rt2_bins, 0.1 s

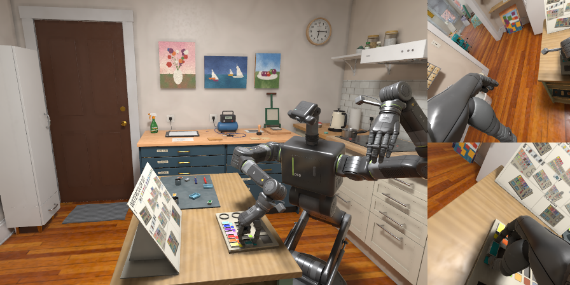R 636 8 32, 3 3 -100, 78 -62 1, 19, tips 15 23 125, 15 71 125, 7 43 66, -10 42 59, -22 41 54. L 414 343 397, 0 0 -100, -100 0 0, 96, tips 15 12 123, 21 -106 124, 4 -106 125, -13 -107 122, -28 -104 102. Base. Camera 1378 493 632, -72 -65 -23, -67 74 0

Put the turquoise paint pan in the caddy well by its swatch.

0 128 127 132 128 128 129 179 128 128 128 128 128 128 128 128 129 128 128 128 128 127 128 128 128 128 128 128 128 0 128 128 128 128 128 128 128 128 128 128 128 128 128 128 128 128 128 128
